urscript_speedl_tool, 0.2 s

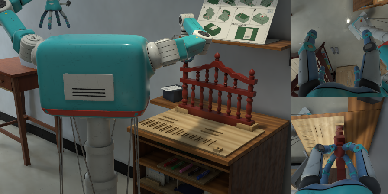R 215 441 2081, 0 100 -2, 100 0 0, 25, tips 0 -18 122, 19 0 122, 0 20 123, -20 0 123. L -464 242 2004, 0 100 0, 99 0 -11, 126, tips 0 73 123, 73 0 123, 0 -73 123, -73 0 123. Base. Camera 746, 0 30 95, 100 1 0

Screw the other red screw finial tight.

speedl(in_tool([-0.002, -0.001, 0.000, -0.01, -0.02, 1.83]), a=5) # right
rq_move(235) # right
set_thumb([0.000, 0.000, 0.000]) # right
set_index([0.000, 0.005, 0.000]) # right
set_middle([0.000, 0.000, 0.000]) # right
set_ring([0.000, 0.005, -0.004]) # right
speedl(in_tool([0.000, 0.000, 0.000, 0.00, 0.00, 0.00]), a=5) # left
rq_move(0) # left
set_thumb([0.000, 0.000, 0.000]) # left
set_index([0.000, 0.000, 0.000]) # left
set_middle([0.000, 0.000, 0.000]) # left
set_ring([0.000, 0.000, 0.000]) # left
set_base([0.000, 0.000, 0.00])
